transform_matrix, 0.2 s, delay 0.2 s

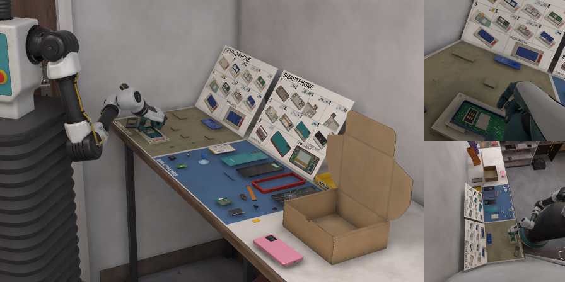R 439 -320 35, 31 20 -93, 70 -71 8, 28, tips 16 17 107, 16 76 108, 6 44 64, -10 42 57, -22 41 52. Base. Camera -1772 -1215 956, 89 26 -38, 29 -96 1
matrix: 0.643 0.699 0.312 0.439 0.675 -0.710 0.201 -0.320 0.362 0.081 -0.928 0.035; gripper: 0.028; thumb: 0.016 0.017 0.107; index: 0.016 0.076 0.108; middle: 0.006 0.044 0.064; ring: -0.010 0.042 0.057; little: -0.022 0.041 0.052
base: 0.000 0.000 0.000

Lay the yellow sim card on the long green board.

matrix: 0.550 0.676 0.490 0.412 0.698 -0.694 0.174 -0.333 0.458 0.247 -0.854 0.054; thumb: 0.015 0.017 0.107; middle: 0.006 0.044 0.074; ring: -0.010 0.041 0.063; little: -0.022 0.040 0.057
